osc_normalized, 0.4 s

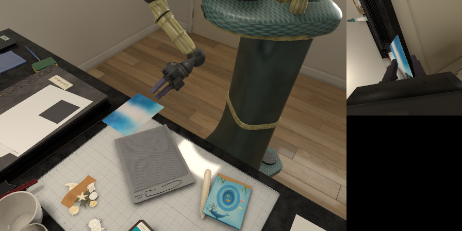R 377 69 920, 80 42 -43, -38 -20 -90, 38. Camera 414 884 1619, -9 -70 -71, -99 13 1

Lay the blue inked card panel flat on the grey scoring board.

[0.007, 0.007, -0.026, 0.014, -0.016, -0.012, 0.31]
